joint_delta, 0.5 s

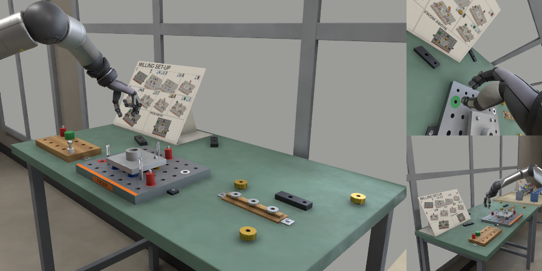R joints 134 58 33 106 67 63 -89, 531 -311 147, 0 0 -100, 77 -64 0, 27, tips 13 19 105, 20 59 105, 6 60 106, -8 34 55. Torso joints 755. Base. Camera -369 -1129 421, 83 49 -28, 51 -86 0

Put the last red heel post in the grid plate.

R441353589559511469541501t500500500i500499500m500500500r500500500 B500500500
